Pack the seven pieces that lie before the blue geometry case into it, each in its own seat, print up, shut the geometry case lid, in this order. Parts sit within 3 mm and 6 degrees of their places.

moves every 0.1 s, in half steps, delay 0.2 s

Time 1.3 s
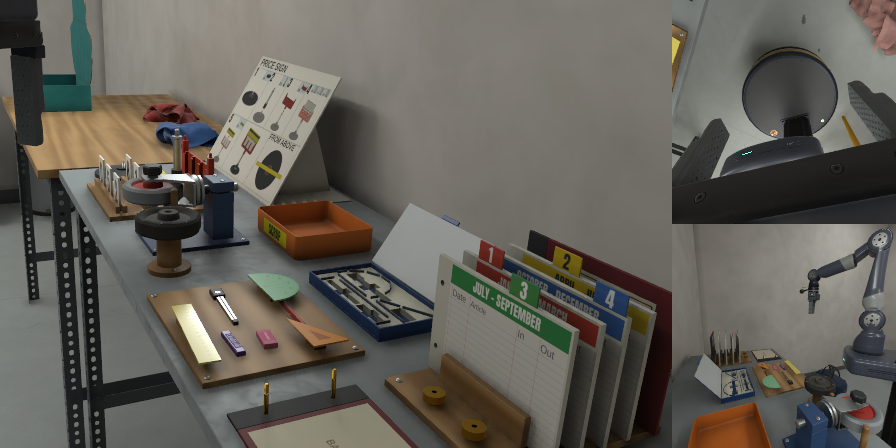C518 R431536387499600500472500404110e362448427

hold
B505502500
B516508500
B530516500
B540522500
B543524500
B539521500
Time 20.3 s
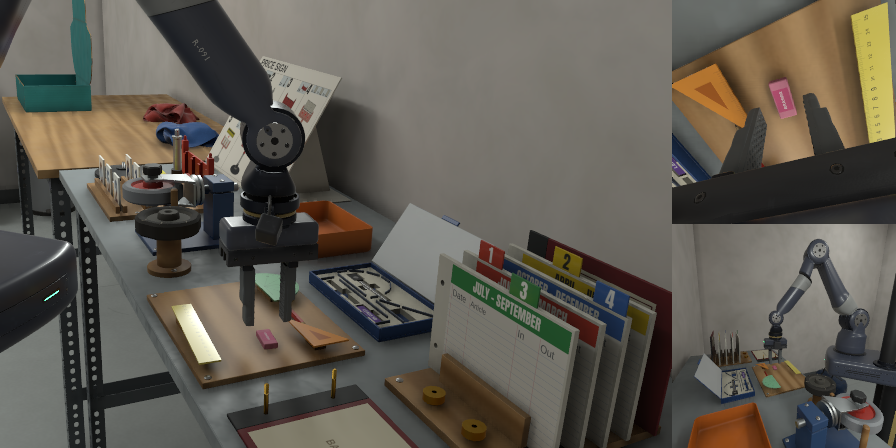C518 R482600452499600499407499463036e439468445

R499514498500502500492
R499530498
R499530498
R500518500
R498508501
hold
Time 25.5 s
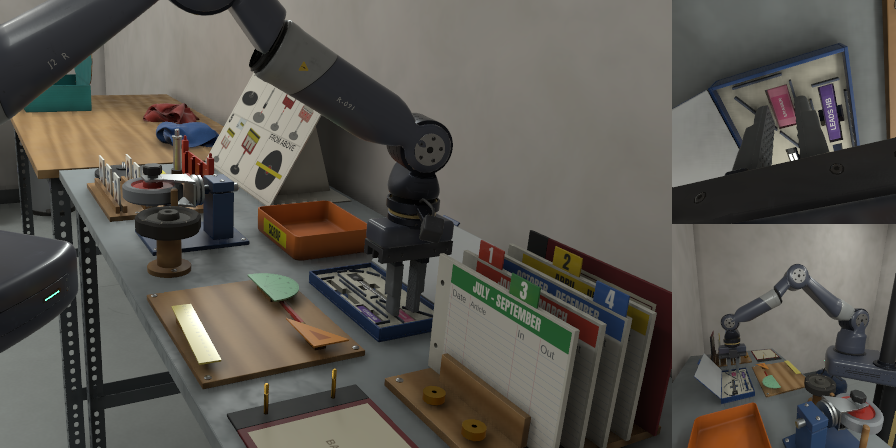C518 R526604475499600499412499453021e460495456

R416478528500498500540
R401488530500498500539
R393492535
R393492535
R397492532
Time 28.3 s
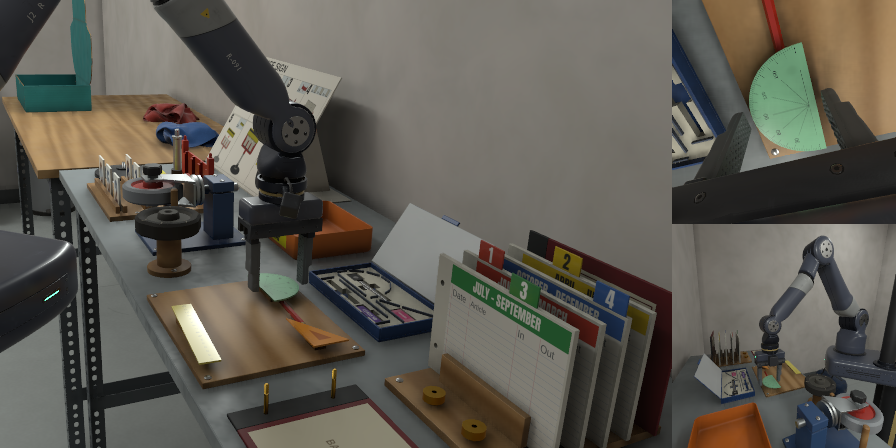C518 R482604490499600500413499451066e440475466

hold
hold
R499498498500500500497
R499498498500500500497
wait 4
R498498499
hold
R498498501
hold
hold
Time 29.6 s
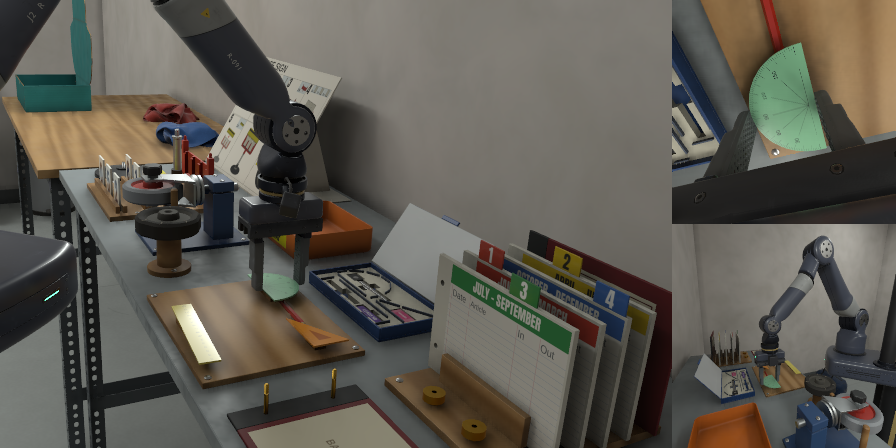C518 R482604490499600500412499452055e440475466

R504480501
R516466504499500498500
R546470514496498495500
R576484524493498491500
R592494532493500491500
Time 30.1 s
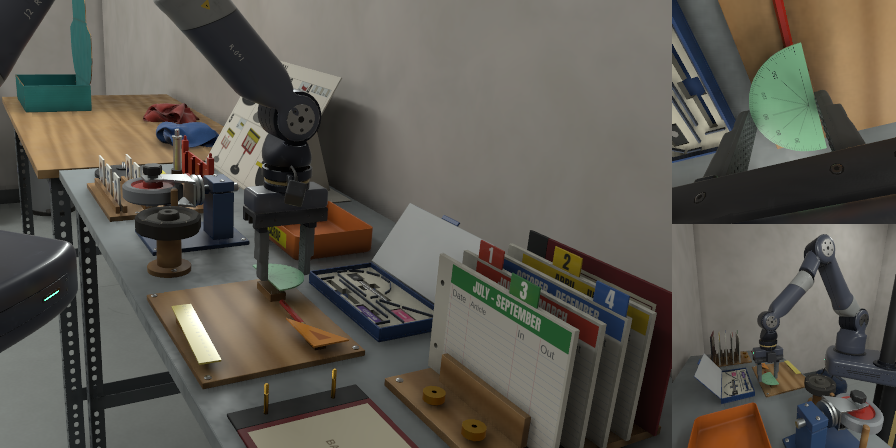C518 R485599491500600499412499452055e439474466

R597496533493500491500
R592500532493500490500
R583506528493500490500
R555514520
R527520509499500496500
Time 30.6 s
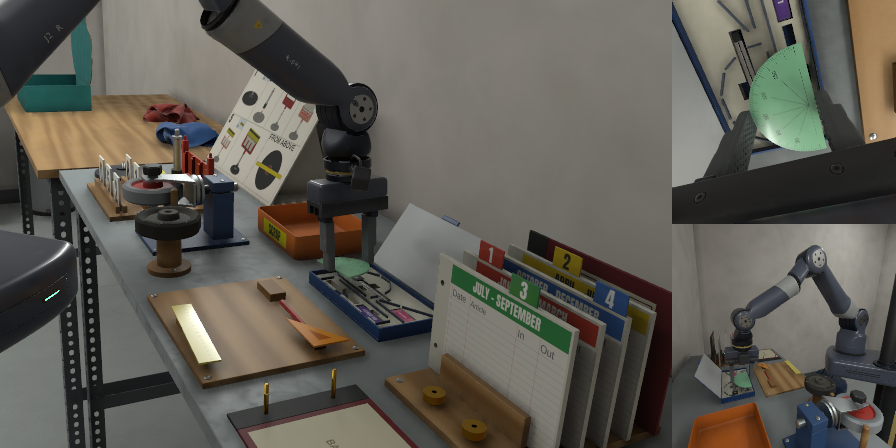C518 R510599500508599492413503451055e447485471

R511514501
hold
R498498499
hold
hold
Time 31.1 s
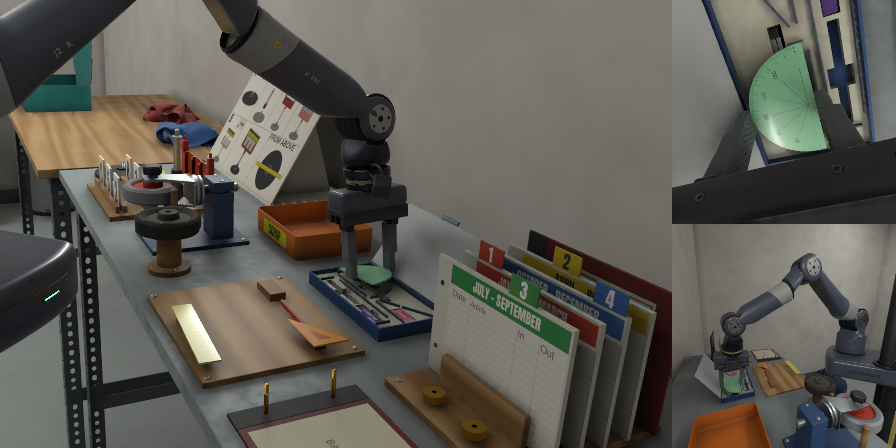C518 R516602502510599491413504451055e451492473

hold
R498502499500502500500
R496506499500504500500
R496508499
R494506500
hold
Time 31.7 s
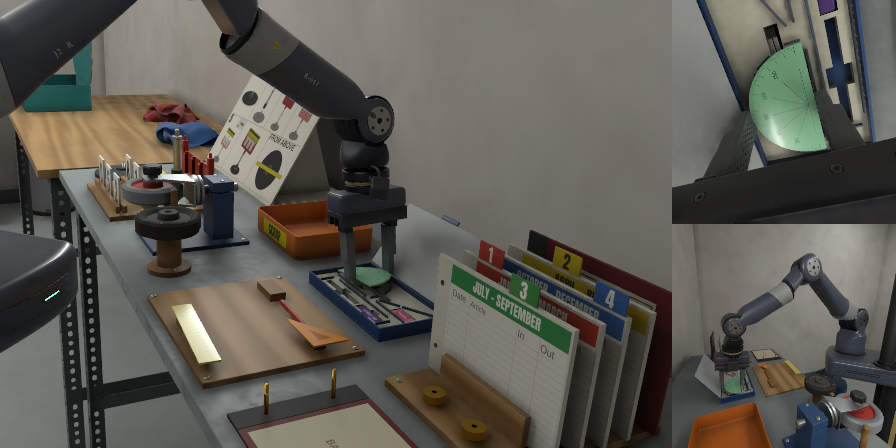C518 R516603502510599491412504453055e451492473

hold
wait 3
R500498500500500500503
hold
hold
hold
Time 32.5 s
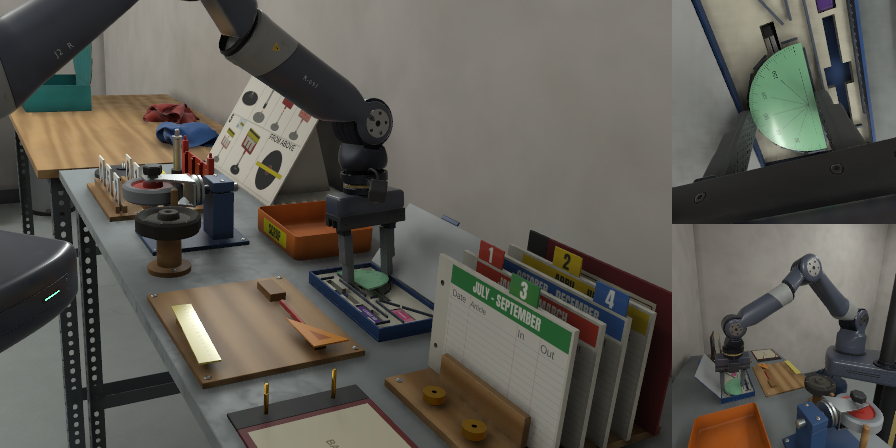C518 R515604502510599491412504453058e451493474

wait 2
R498488499
R495478495
R481474476502502501500
R466480454503502503474
R452488433505502505500
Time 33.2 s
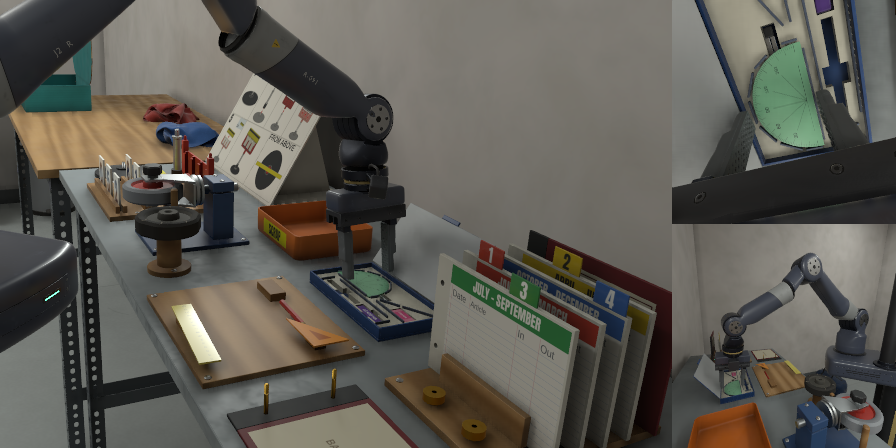C518 R515602502509599491412504453058e451491473

R443496423506502507500
R439498416507502509500
R439498418506502507500
R440500421506502507500
R447500430504502507500
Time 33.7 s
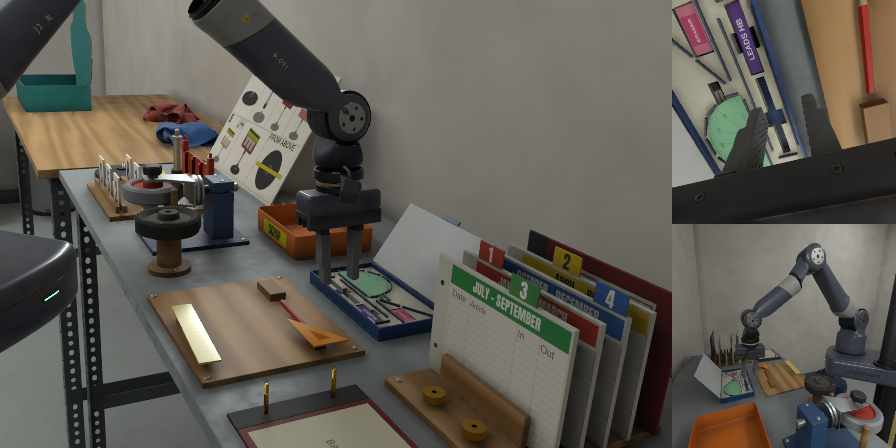C518 R503599485504600496411502455032e446479463

R462502448504500505500
R474506468
R487504485501500502500
hold
R499498498
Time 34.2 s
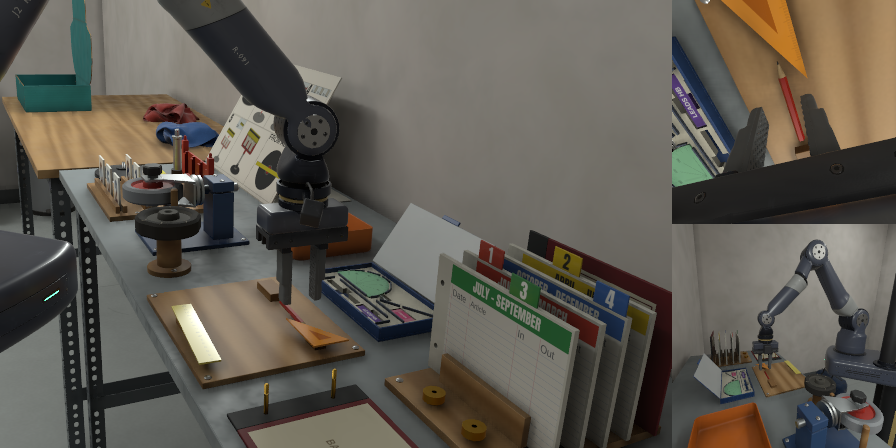C518 R491600469500600500410500456032e443472454

hold
R498502499500500500486
R499516498
R501530496
R501528496
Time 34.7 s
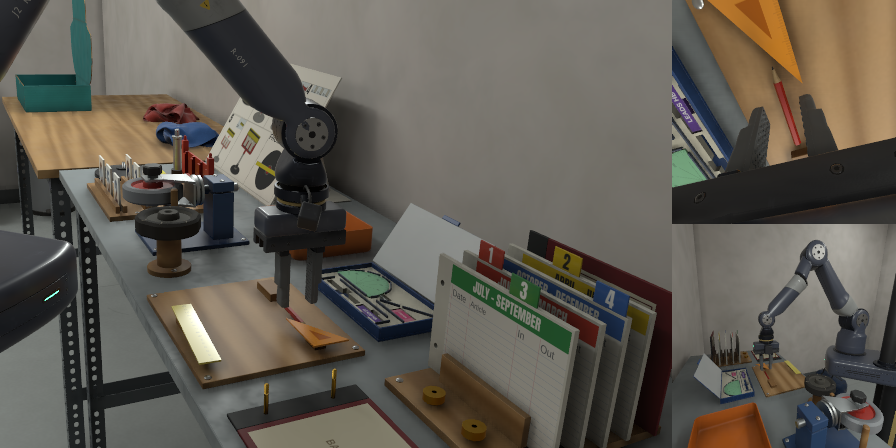C518 R490601469499600500410499456025e443473453

R499518498
R498508501
hold
hold
R499498498500500500489
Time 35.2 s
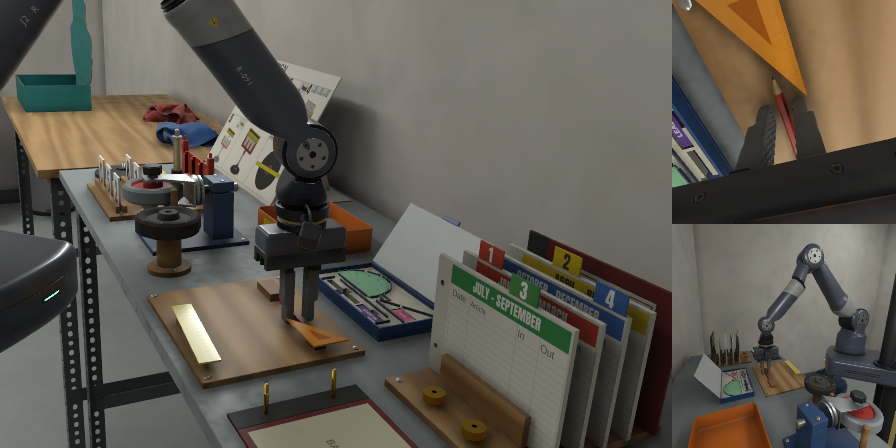C518 R491606469499600500410499456018e446476454

hold
hold
hold
hold
R498498499500500500497
hold
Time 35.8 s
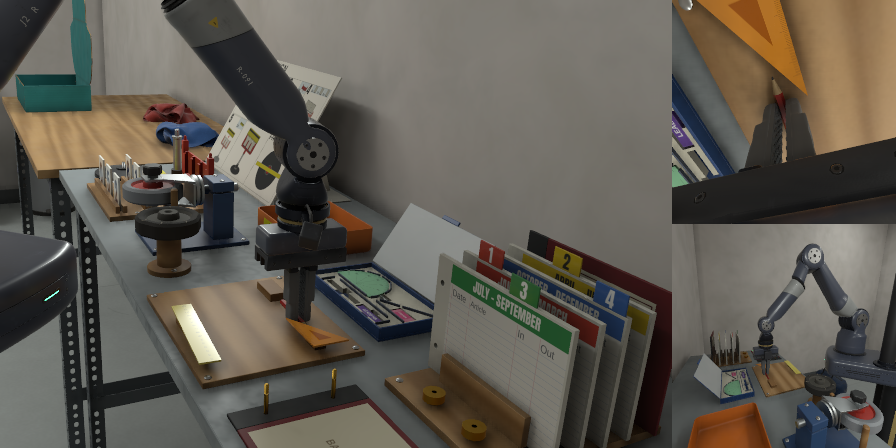C518 R491606468499600500410499456007e446476454

hold
R498482499
R501464502
R514456521497500497500
R531462543493498496500
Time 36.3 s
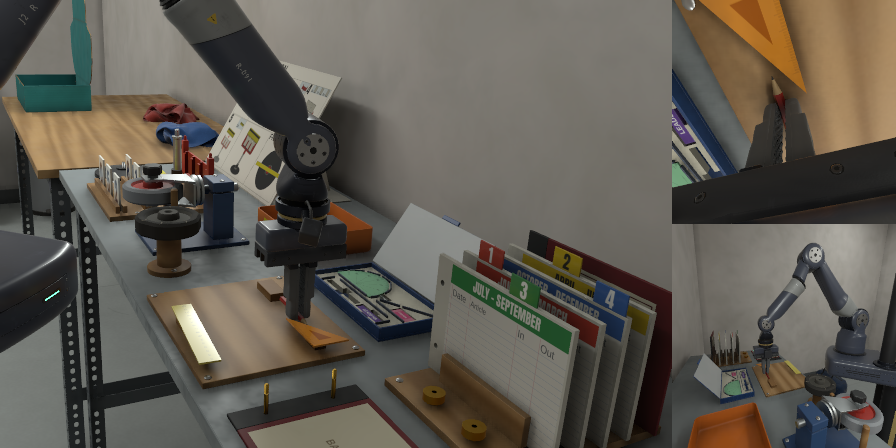C518 R491604469499600500410499456007e446476454

R547476562488496495500
R553492568488494493500
R550504567488496493500
R544510560490496494500
R527518538
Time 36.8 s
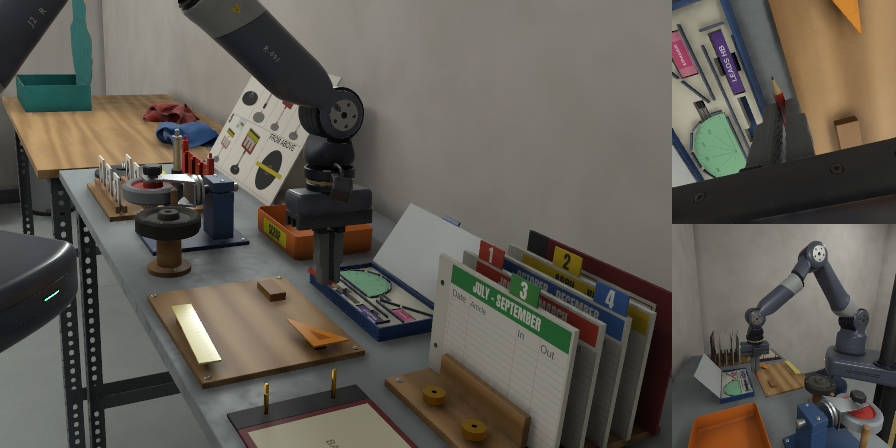C518 R502598483504600491412499453007e445477462

R513520517498498499500
R503514503
hold
hold
hold
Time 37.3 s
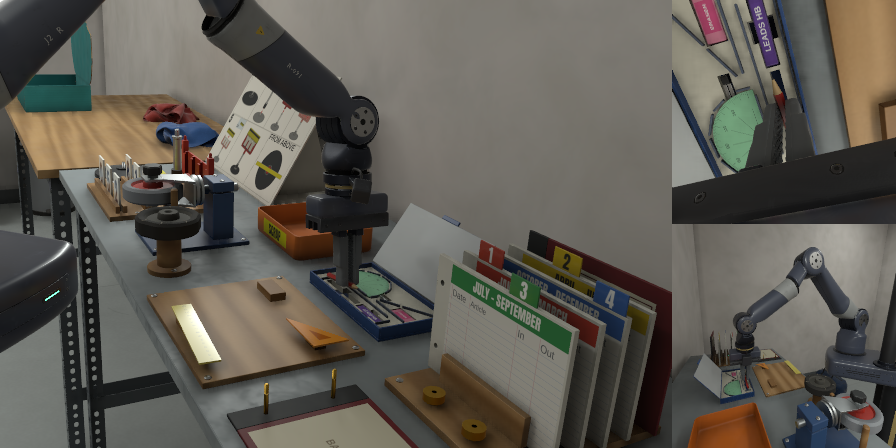C518 R507602490505599486413498451007e449486469

hold
R499504498500504500500
R500508500500506500500
R500508500
R498506501
hold
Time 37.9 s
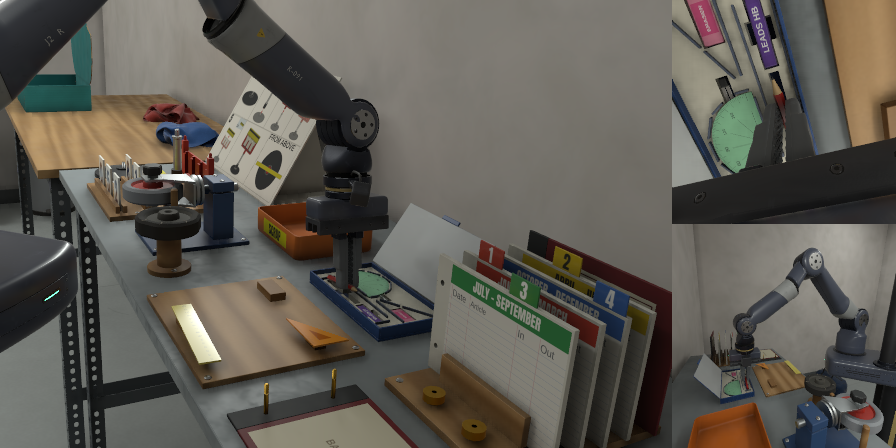C518 R507603490505599486412498453007e449486469

R498500501
hold
hold
R498498499
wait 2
R498498499500500500504
hold
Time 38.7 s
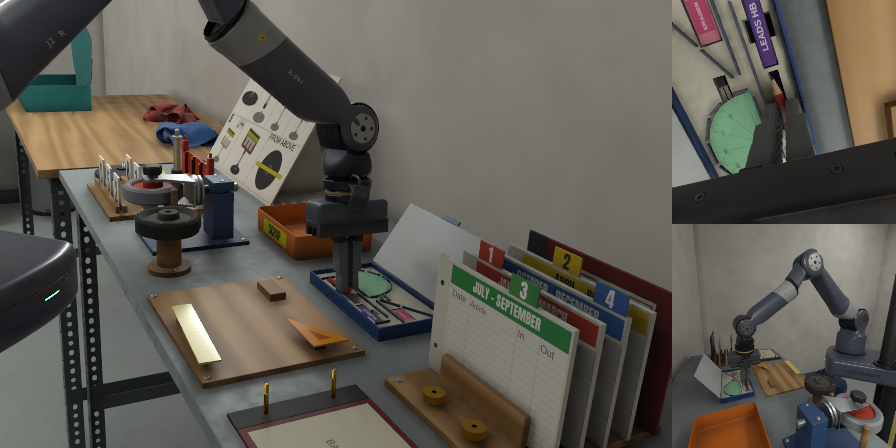C518 R507604490505599486411498454007e450487469

hold
hold
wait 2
R499488498
R496478495
R481474478502500499500
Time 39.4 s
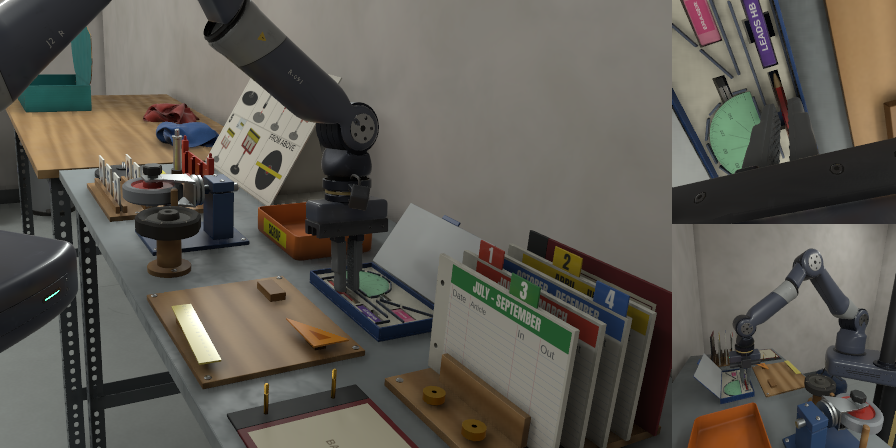C518 R507604490505599486411498454011e450487469

R461476457504502501525
R445484439504502501500
R433492426505502503500
R429494418507504502500
R429494418507504502500
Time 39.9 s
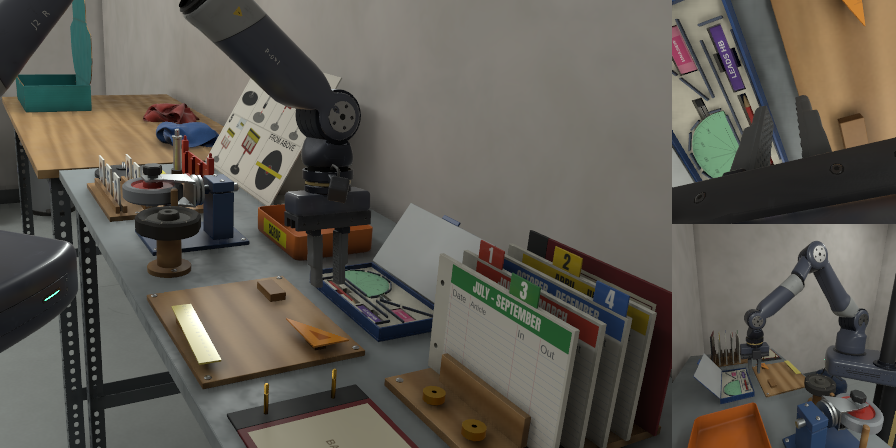C518 R498599480504599489411499454028e445478464

R429496420505502503500
R430496422505504505500
R429496420505504505500
R429496420505502503500
R434496423505502503500
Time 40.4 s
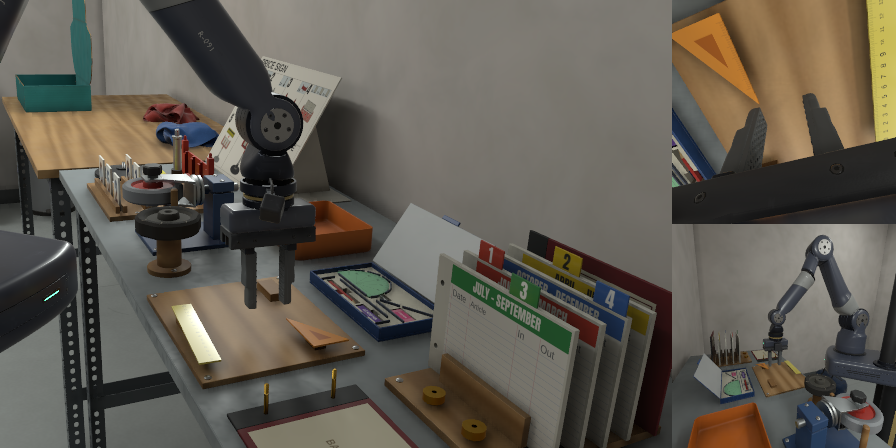C518 R480598459501600495409499458036e437467451

R441496432505504503500
R456500448
R472504468502500501500
R487504485501500502500
hold
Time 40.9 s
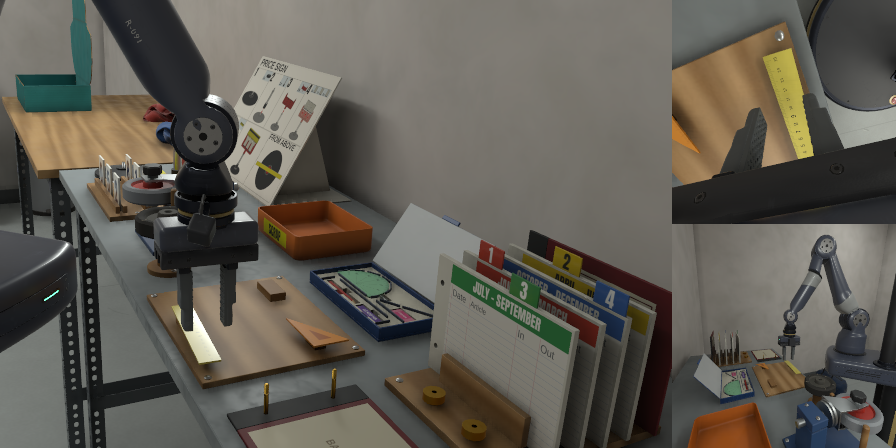C518 R465597442500600500409500459036e430461439

hold
hold
R500514500
R502530499
R502528499
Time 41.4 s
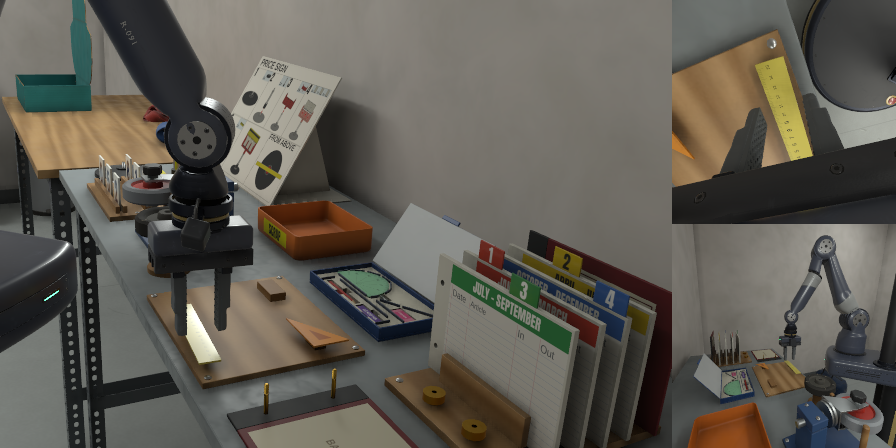C518 R464598441499600500409499460036e430461438

R500518500
R498508501
hold
hold
R499498498500500500487
